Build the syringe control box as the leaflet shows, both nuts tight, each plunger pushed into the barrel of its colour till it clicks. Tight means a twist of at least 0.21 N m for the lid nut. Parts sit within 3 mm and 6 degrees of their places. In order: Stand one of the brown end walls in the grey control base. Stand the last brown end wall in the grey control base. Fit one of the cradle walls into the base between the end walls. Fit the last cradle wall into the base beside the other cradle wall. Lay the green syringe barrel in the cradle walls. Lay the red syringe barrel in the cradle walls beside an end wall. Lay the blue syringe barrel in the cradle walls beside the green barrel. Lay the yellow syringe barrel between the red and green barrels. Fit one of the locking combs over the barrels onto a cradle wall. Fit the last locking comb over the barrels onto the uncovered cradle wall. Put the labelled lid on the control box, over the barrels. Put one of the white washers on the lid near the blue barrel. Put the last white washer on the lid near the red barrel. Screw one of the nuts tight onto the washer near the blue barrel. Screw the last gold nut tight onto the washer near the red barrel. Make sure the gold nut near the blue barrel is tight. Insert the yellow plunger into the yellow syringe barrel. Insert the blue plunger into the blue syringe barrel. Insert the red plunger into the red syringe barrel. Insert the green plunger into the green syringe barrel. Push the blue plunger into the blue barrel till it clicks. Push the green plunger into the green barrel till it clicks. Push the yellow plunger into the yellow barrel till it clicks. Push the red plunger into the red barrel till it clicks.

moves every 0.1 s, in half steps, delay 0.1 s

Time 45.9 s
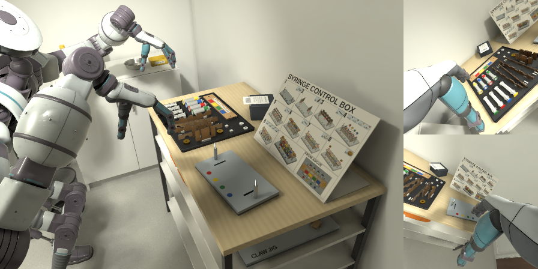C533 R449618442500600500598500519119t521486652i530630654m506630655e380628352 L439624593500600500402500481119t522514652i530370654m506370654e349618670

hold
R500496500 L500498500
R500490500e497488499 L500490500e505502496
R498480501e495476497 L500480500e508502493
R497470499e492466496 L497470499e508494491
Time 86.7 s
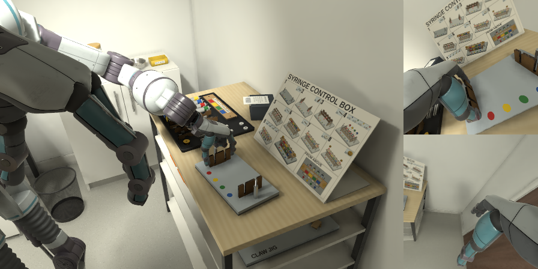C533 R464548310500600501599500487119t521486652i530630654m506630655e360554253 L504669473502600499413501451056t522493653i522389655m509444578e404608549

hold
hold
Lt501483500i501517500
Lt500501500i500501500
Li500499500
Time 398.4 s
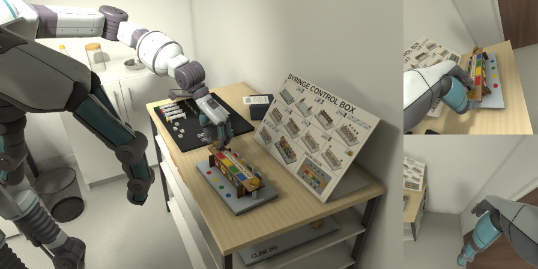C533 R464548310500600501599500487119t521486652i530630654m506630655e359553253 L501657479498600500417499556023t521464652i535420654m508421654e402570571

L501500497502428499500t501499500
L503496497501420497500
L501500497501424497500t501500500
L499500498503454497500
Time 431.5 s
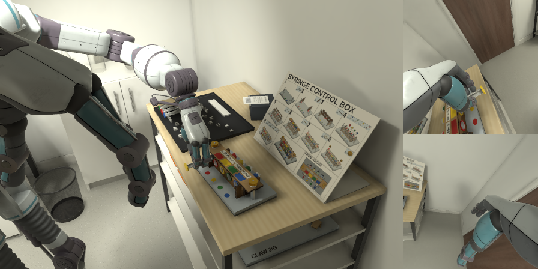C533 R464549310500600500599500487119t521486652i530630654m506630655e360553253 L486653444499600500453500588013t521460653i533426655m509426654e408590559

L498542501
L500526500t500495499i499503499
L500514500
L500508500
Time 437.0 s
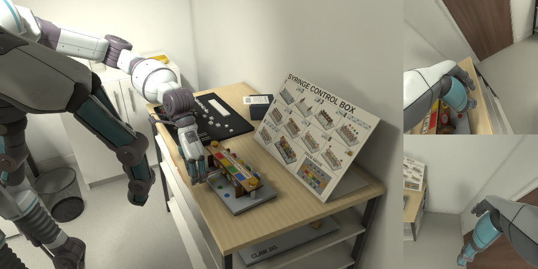C533 R464548310500600501599500487119t521486652i530630654m506630655e360554253 L481669447499600500453499588023t521464653i533420655m509420655e404594559

L518490509
L523492511
L533494517
L538498521
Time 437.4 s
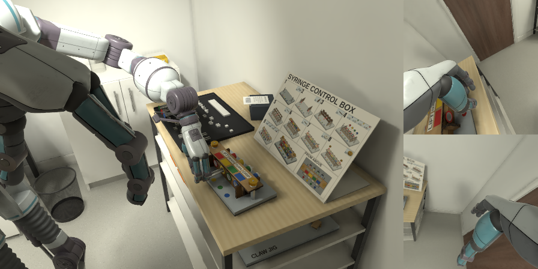C533 R464548310500600500599500487119t521486652i530630654m506630655e360553253 L485668449499600500453500588023t521464653i533420655m509420655e405594559

L538498519
L530500515
L517498507
L506500504
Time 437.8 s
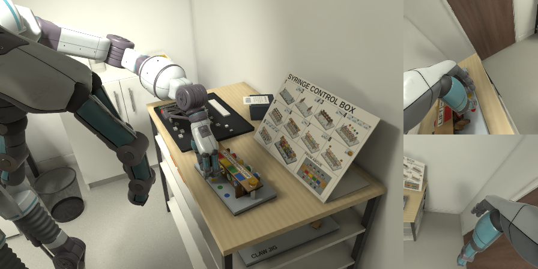C533 R464548310500600500599500487119t521486652i530630654m506630655e360553253 L492668453499600500453499588023t521464653i533420655m509420655e407593558

hold
hold
hold
L490492495
L482482491e499486509
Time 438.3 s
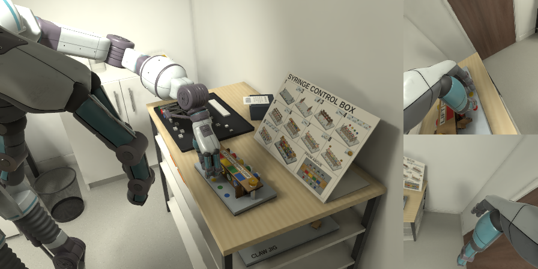C533 R464548310500600501599500487119t521486652i530630654m506630655e360553253 L493668454499600500453499588023t521464653i533420655m509420655e407593558

L485456492
L490432501
L485422524500502500500
L477432552
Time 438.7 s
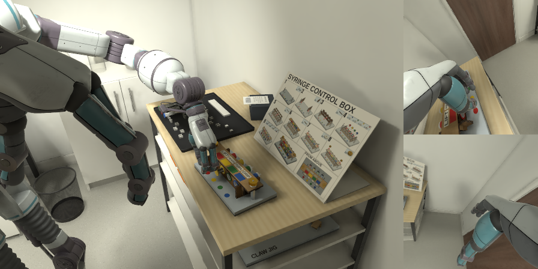C533 R464548310500600501599500487119t521486652i530630654m506630655e360553253 L490659452500600500453500588023t521464653i533420655m509420655e406589560

L471458579
L467486599
L466502608498502501500
L466502608
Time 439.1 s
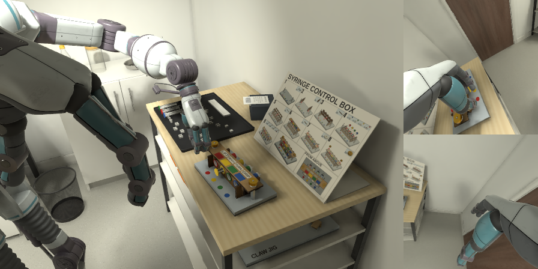C533 R464549310500600501599500487119t521486652i530630654m506630655e359553253 L484650467500600500454500589023t521464653i533420655m509420655e397579571

L465504606501502502500
L467504605501502502500
L467504605
L468504607500502500500
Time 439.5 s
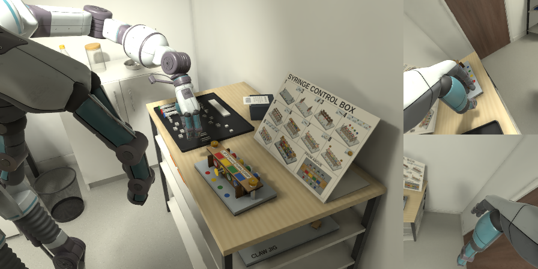C533 R464548310500600501599500487119t521486652i530630654m506630655e359553253 L477650490500600500455500589023t521464653i533420655m509420655e383566582

L465504606
L465502606501502502500
L467502605501502502500
L467504605
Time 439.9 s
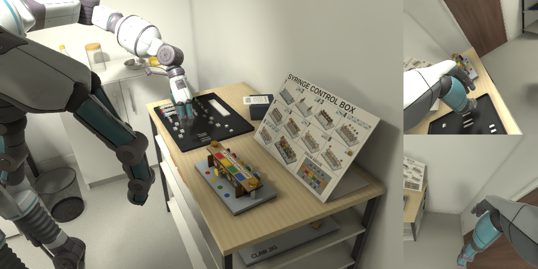C533 R464548310500600501599500487119t521486652i530630654m506630655e359553253 L470651512500600500456500590023t521464653i533420655m509420655e372552588

L465504606
L466504608500502500500
L468504607
L467504605
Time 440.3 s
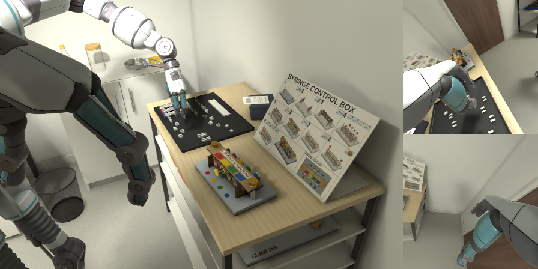C533 R464548310500600501599500487119t521486652i530630654m506630655e360553253 L463651535501600500457501590023t521464653i533420655m509420655e364539590

L465502606503502501500e475468502
L465504606
L469504603500502500500
L470512594501502502500
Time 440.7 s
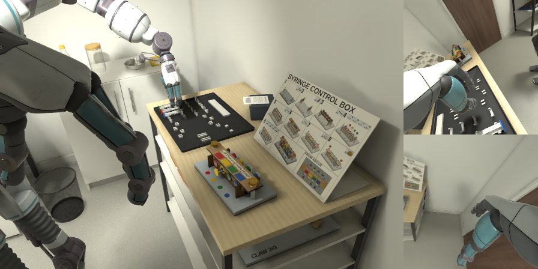C533 R464548310500600501599500487119t521486652i530630654m506630655e359553253 L456651557501600500459500591023t521464653i533420655m509420655e359531591

L480524568
L488538540
L492538515
L499524504
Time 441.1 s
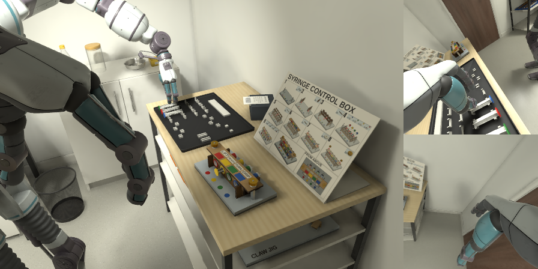C533 R464548310500600501599500487119t521486652i530630654m506630655e359553253 L451656572500600500459500591023t521464653i533420655m509420655e358532591

L500512500
L500508500
hold
hold
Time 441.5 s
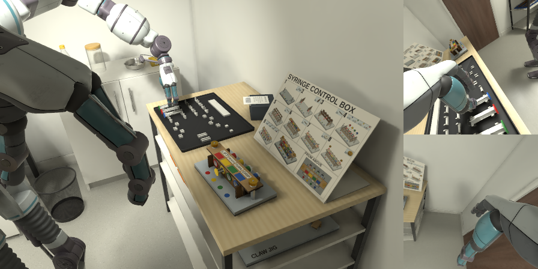C533 R464548310500600501599500487119t521486652i530630654m506630655e359553253 L451660573500600500459500591023t521464653i533420655m509420655e359534591

hold
L499512498
L499524498499502498500
L500540500
L501548502
